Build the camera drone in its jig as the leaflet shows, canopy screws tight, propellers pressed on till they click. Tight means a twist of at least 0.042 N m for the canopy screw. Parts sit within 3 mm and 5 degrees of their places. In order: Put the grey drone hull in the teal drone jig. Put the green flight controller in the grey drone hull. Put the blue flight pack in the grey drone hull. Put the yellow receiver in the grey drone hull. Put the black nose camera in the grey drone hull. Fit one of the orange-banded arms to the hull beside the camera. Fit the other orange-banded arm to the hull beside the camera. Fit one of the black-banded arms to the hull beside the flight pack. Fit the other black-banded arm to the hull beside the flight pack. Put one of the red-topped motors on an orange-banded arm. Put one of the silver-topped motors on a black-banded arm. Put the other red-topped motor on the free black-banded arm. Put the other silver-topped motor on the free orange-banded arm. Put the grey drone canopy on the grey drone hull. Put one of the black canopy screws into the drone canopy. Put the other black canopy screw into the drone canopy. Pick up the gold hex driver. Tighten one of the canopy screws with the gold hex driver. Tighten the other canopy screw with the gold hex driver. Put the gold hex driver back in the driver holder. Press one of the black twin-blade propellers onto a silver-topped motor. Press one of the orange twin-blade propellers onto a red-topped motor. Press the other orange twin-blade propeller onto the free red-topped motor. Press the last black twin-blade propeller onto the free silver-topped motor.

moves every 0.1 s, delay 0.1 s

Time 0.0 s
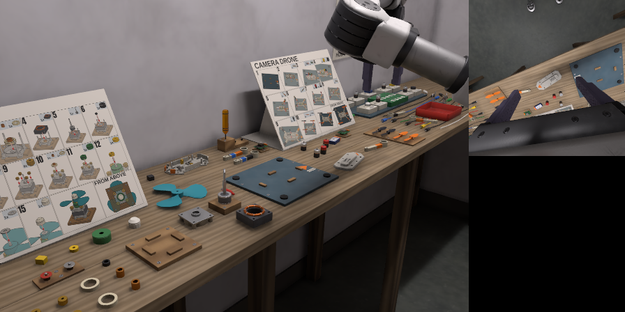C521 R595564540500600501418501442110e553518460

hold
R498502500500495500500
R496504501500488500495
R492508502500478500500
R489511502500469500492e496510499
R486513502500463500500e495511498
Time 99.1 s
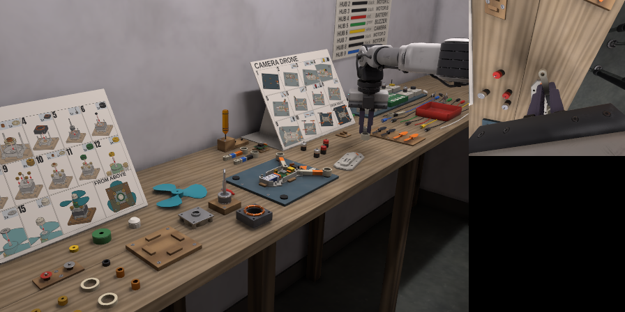C521 R595608576501600500597499476011e620539489

R458500460500494500500
R457500460499494500500
R457500460499494500500
R457500460500494501500
R457500460500494501500
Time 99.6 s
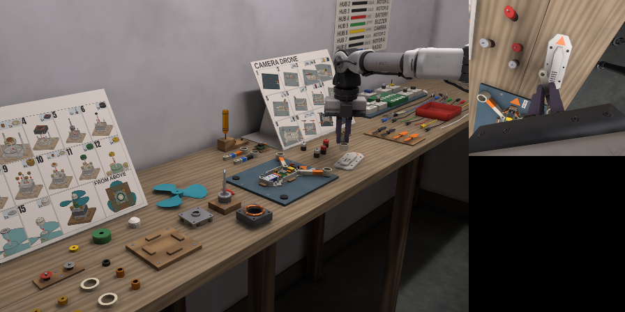C521 R573608555501600500599499487011e627540482

R457500460500494501500
R457500460499495500500
R457500460499494500500
R457500460499494501500
R457500460500494501500
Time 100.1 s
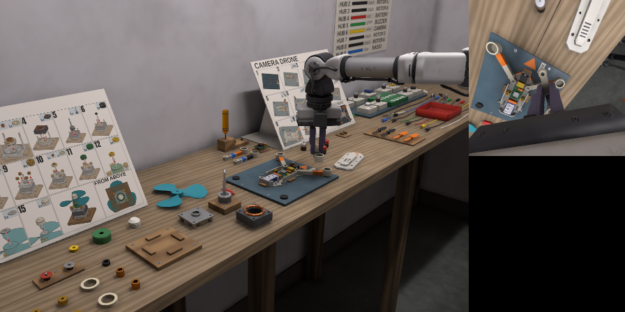C521 R551608534501600501600499497011e626542483

R457501461500494501500
R459505463499495501500
R463509466499495501500
R475515477
R487518489
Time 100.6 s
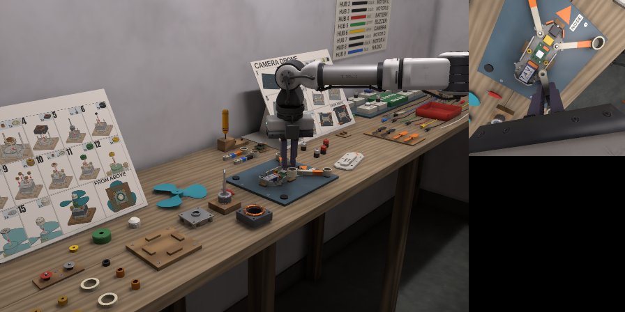C521 R530610514501600501600499507011e617546490

R495512498
hold
R500501501500499500500
hold
hold
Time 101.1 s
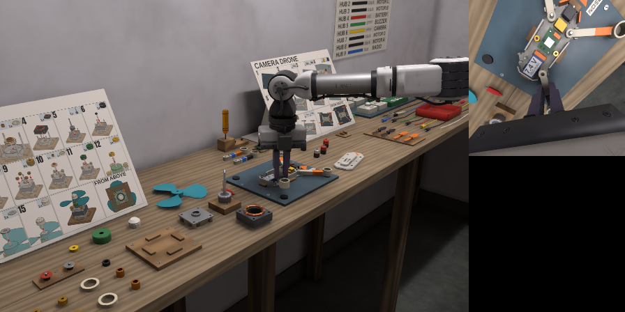C521 R527615511500600500600500509011e615549492

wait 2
R500501500
R499502500
R499503500
R500504500
R500504500
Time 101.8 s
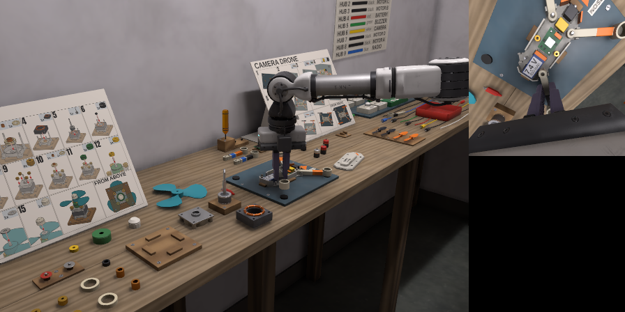C521 R526616511500600501600500509011e615549493

R500504500
R500503500
R500503500
hold
hold
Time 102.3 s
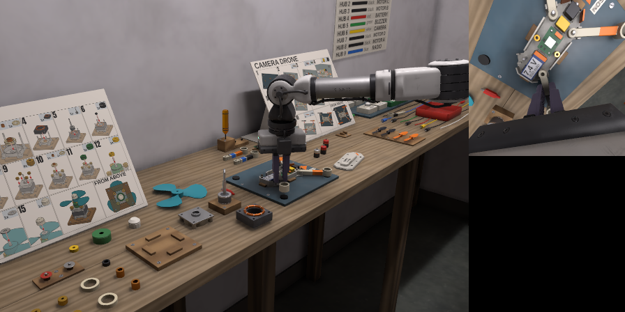C521 R526617511500600501600500509011e615550493

hold
R500504500
R500508500
R500511500
R500509500
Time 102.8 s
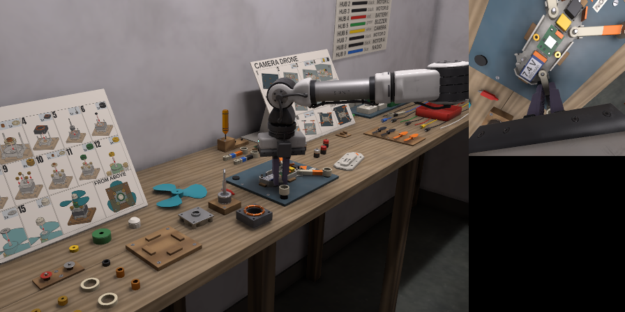C521 R526620511500600501600500509011e615551493

R500506500
hold
hold
R500502500500500500510
R500502500500500500509
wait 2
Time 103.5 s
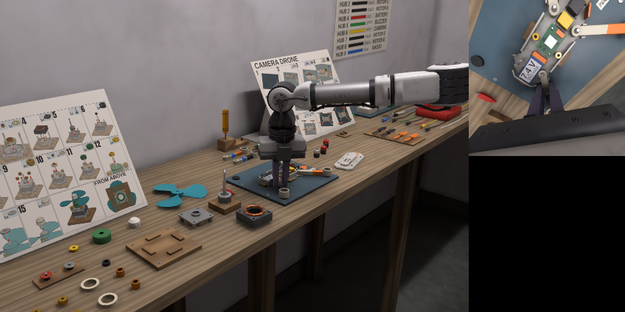C521 R526622511500600501600500509018e615552493

hold
hold
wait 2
R500491500
R501481501
R506469508500501500500
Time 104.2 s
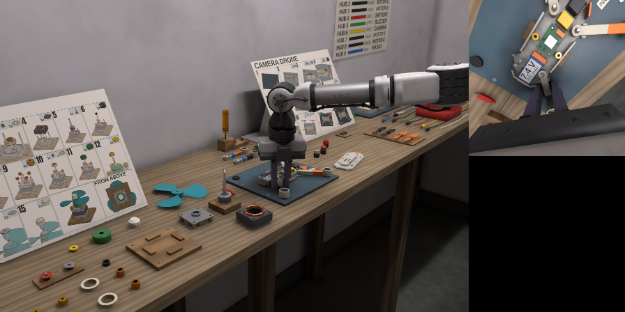C521 R526621511500600501600500509020e615552493

R513465517500503500500
R523475530500505500500e513487488
R530490540500507500500
R534500545500508499500
R535501547501508499500
